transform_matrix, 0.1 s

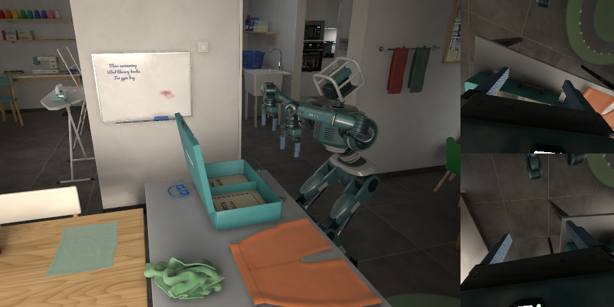R 378 -174 1002, 0 0 -100, 0 100 0, 110. L 471 178 982, 0 0 -100, 0 100 0, 110. Base. Camera 1352 1427 1550, -38 -85 -36, -91 41 0
right matrix: -1.000 0.000 0.000 0.378 0.000 1.000 0.000 -0.174 0.000 0.000 -1.000 1.002; gripper: 0.110
left matrix: -1.000 0.000 0.000 0.471 0.000 1.000 0.000 0.178 0.000 0.000 -1.000 0.982; gripper: 0.110
base: 0.000 0.000 0.000

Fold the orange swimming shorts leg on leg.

right matrix: -1.000 0.000 0.000 0.379 0.000 1.000 0.000 -0.174 0.000 0.000 -1.000 1.002
base: 0.000 0.023 -0.035
